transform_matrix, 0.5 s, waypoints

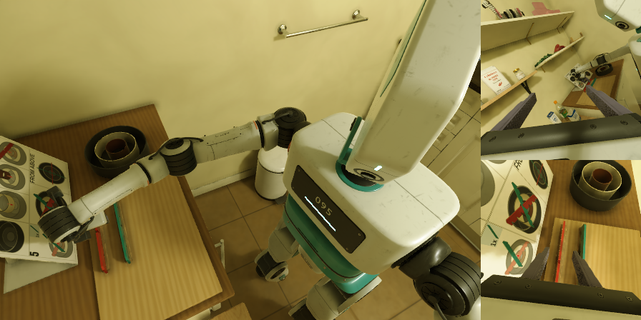R 628 -392 68, -6 -48 -88, -99 12 0, 59. L 286 340 444, 62 -78 -7, -73 -54 -42, 128. Base. Camera 474 151 845, -36 -52 -77, -85 53 3
right matrix: -0.100 -0.993 -0.059 0.628 -0.871 0.116 -0.477 -0.392 0.480 0.004 -0.877 0.068; gripper: 0.059
left matrix: -0.290 -0.727 0.623 0.286 -0.313 -0.543 -0.779 0.340 0.904 -0.421 -0.070 0.444; gripper: 0.128
base: 0.000 0.000 0.000

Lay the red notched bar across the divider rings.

right matrix: -0.104 -0.993 -0.052 0.629 -0.873 0.116 -0.473 -0.391 0.476 -0.004 -0.880 0.044; gripper: 0.030
